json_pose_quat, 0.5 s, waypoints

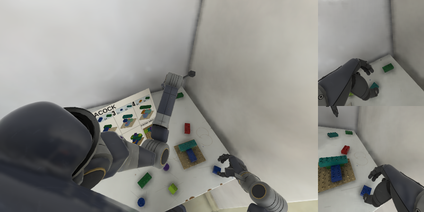R 402 -108 54, -4 33 -94, 99 13 0, 46, tips 15 16 124, 24 77 125, 6 77 125, -10 40 66, -21 39 60. L 627 275 156, 23 -17 -96, -61 -80 -1, 46, tips 15 -16 124, 24 -77 125, 7 -77 125, -10 -40 66, -21 -39 59. Base. Head 33 50. Camera 98 42 711, 54 35 -77, 54 -84 0
{"right": {"position": [0.402, -0.108, 0.054], "rotation": [0.127, -0.652, -0.739, -0.111], "gripper": 0.046, "thumb": [0.015, 0.016, 0.124], "index": [0.024, 0.077, 0.125], "middle": [0.006, 0.077, 0.125], "ring": [-0.010, 0.040, 0.066], "little": [-0.021, 0.039, 0.060]}, "left": {"position": [0.627, 0.275, 0.156], "rotation": [0.043, 0.938, -0.317, 0.135], "gripper": 0.046, "thumb": [0.015, -0.016, 0.124], "index": [0.024, -0.077, 0.125], "middle": [0.007, -0.077, 0.125], "ring": [-0.010, -0.040, 0.066], "little": [-0.021, -0.039, 0.059]}, "base": [0.000, 0.000, 0.000], "head": [0.571, 0.874]}

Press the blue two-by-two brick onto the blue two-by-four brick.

{"right": {"position": [0.396, -0.109, 0.035], "rotation": [0.127, -0.655, -0.736, -0.111], "gripper": 0.041, "thumb": [0.015, 0.021, 0.124], "index": [0.024, 0.075, 0.125], "middle": [0.006, 0.074, 0.124], "ring": [-0.010, 0.040, 0.065], "little": [-0.021, 0.039, 0.059]}, "left": {"position": [0.627, 0.274, 0.156], "rotation": [0.043, 0.938, -0.317, 0.134], "thumb": [0.015, -0.017, 0.125]}}
